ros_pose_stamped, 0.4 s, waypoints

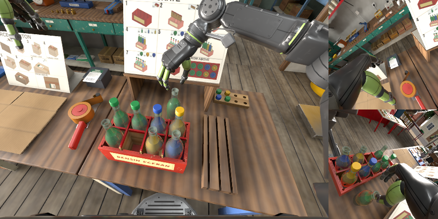R 472 -34 276, 0 0 -100, -39 92 1, 42, tips 15 18 124, 23 75 126, 7 75 125, -10 40 66, -22 39 59. L 522 388 416, 0 0 -100, -100 -1 0, 96, tips 15 12 123, 21 -106 124, 4 -106 125, -13 -107 122, -28 -104 102. Base. Head 0 52. Camera 99 2 601, 62 0 -79, 0 -100 0
right_pose: {position: {x: 0.4717, y: -0.0342, z: 0.2761}, orientation: {x: 0.197, y: -0.980, z: -0.003, w: 0.002}}
right_gripper: {position: 0.0417}
right_thumb: {thumb_x: 0.0148, thumb_y: 0.0185, thumb_z: 0.1243}
right_index: {index_x: 0.0235, index_y: 0.0749, index_z: 0.1258}
right_middle: {middle_x: 0.0066, middle_y: 0.0754, middle_z: 0.1251}
right_ring: {ring_x: -0.0098, ring_y: 0.0400, ring_z: 0.0659}
right_little: {little_x: -0.0215, little_y: 0.0395, little_z: 0.0592}
left_pose: {position: {x: 0.5218, y: 0.3881, z: 0.4159}, orientation: {x: 0.709, y: -0.705, z: 0.000, w: 0.003}}
left_gripper: {position: 0.0960}
left_thumb: {thumb_x: 0.0151, thumb_y: 0.0120, thumb_z: 0.1231}
left_index: {index_x: 0.0211, index_y: -0.1056, index_z: 0.1242}
left_middle: {middle_x: 0.0040, middle_y: -0.1062, middle_z: 0.1253}
left_ring: {ring_x: -0.0125, ring_y: -0.1069, ring_z: 0.1215}
left_little: {little_x: -0.0281, little_y: -0.1044, little_z: 0.1022}
base: {forward: 0.0000, left: 0.0000, turn_left: 0.000}
head: {pan: 0.001, tilt: 0.901}

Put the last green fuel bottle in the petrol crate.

right_pose: {position: {x: 0.4917, y: -0.0442, z: 0.2561}, orientation: {x: 0.195, y: -0.981, z: 0.000, w: 0.001}}
right_gripper: {position: 0.0414}
right_thumb: {thumb_x: 0.0148, thumb_y: 0.0187, thumb_z: 0.1243}
right_middle: {middle_x: 0.0066, middle_y: 0.0755, middle_z: 0.1250}
right_ring: {ring_x: -0.0099, ring_y: 0.0399, ring_z: 0.0659}
right_little: {little_x: -0.0213, little_y: 0.0395, little_z: 0.0590}
left_pose: {position: {x: 0.5222, y: 0.3882, z: 0.4159}, orientation: {x: 0.707, y: -0.707, z: -0.001, w: 0.001}}
base: {forward: -0.0003, left: -0.0001, turn_left: -0.001}
head: {pan: -0.001, tilt: 0.899}
